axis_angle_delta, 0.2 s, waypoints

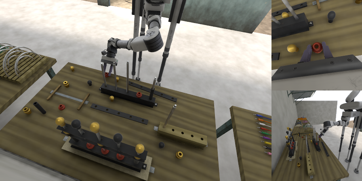R 621 -219 854, 71 0 -70, 0 -100 0, 36. Base. Camera 1247 164 1556, -61 -15 -78, -30 95 5

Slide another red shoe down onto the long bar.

position: 1.5 4.7 7.8; rotation: -0.35 -0.57 0.74 0.6; gripper: 2.6
base: 0.0 0.0 0.0
